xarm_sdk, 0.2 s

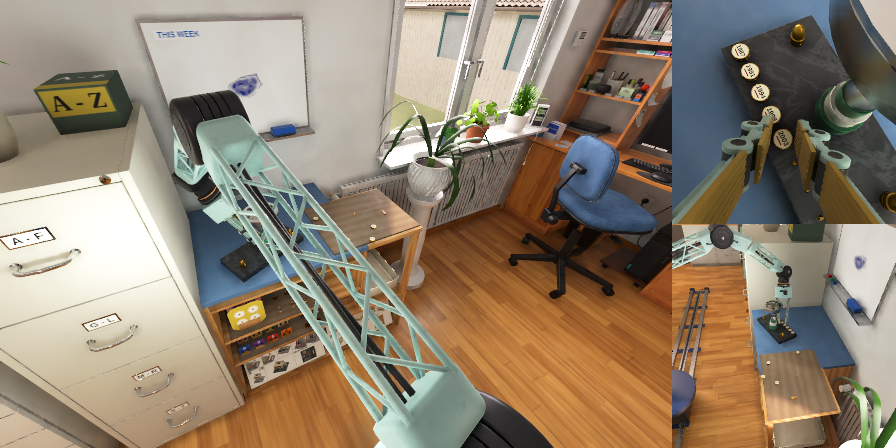R 983 -29 59, -12 -44 -89, -96 27 0, 29. Base. Camera 53 164 817, 67 -42 -62, -54 -84 0
arm.set_servo_cartesian([983.3, -28.7, 59.4, 180.0, -27.0, -105.9])
arm.set_gripper_position(141)
base.move(0.0, 0.0, 0.0)

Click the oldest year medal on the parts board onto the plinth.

arm.set_servo_cartesian([983.2, -28.6, 62.5, 180.0, -26.9, -105.8])
arm.set_gripper_position(181)
